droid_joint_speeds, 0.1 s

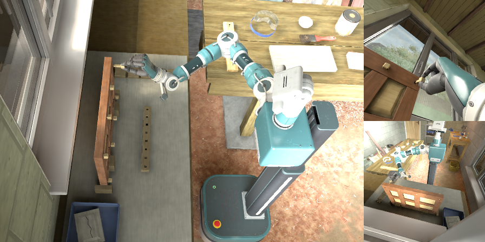R joints 55 69 -73 104 -72 -62 140, 639 -312 312, 100 -3 1, -1 -4 100, 2, tips 14 35 124, 16 59 126, 7 44 66, -9 40 59, -19 36 59. Torso joints 680. Base. Camera 559 686 1615, -10 -49 -86, -99 3 10

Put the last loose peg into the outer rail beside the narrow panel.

[-0.03, -0.06, 0.02, -0.05, -0.02, -0.11, 0.05, 1.00, 0.000, 0.000, 0.000, 0.000, 0.000, 0.000, 0.000, 0.000, 0.000, 0.000, 0.000, 0.000, 0.000, 0.000, 0.000, 0.000, 0.000, 0.000, 0.00]
